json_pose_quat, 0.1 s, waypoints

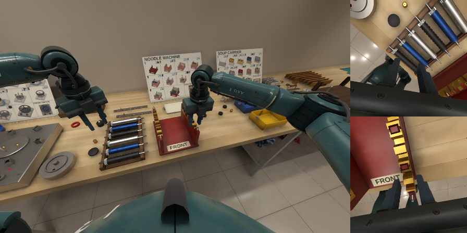R 478 -86 122, 1 1 -100, 26 -96 -1, 32. L 407 277 187, -1 1 -100, 73 -68 -1, 35. Base. Head 0 42. Camera 113 0 486, 74 0 -67, 0 -100 0
{"right": {"position": [0.478, -0.086, 0.122], "rotation": [0.003, -0.991, -0.133, -0.003], "gripper": 0.032}, "left": {"position": [0.407, 0.277, 0.187], "rotation": [0.004, -0.917, -0.399, 0.002], "gripper": 0.035}, "base": [0.000, 0.000, 0.000], "head": [-0.001, 0.733]}

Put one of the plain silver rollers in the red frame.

{"right": {"position": [0.478, -0.086, 0.162], "rotation": [0.003, -0.991, -0.133, -0.004]}, "left": {"position": [0.422, 0.256, 0.160], "rotation": [0.003, -0.815, -0.579, 0.003]}, "head": [-0.009, 0.728]}
